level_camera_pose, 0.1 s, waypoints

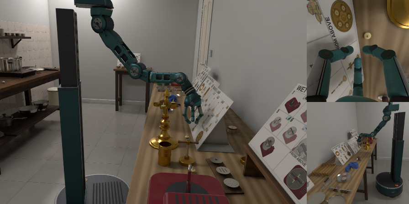R 237 428 1203, 9 100 1, -76 6 65, 24, tips 0 -20 153, 18 10 153, -18 10 153. Base. Camera 535, 1 26 96, 100 -4 0
R559607551509600501424506565024t500500500i500500500m500500500 B500500500

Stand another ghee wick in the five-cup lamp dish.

R557611550509600501425506565024t500501500i500500499
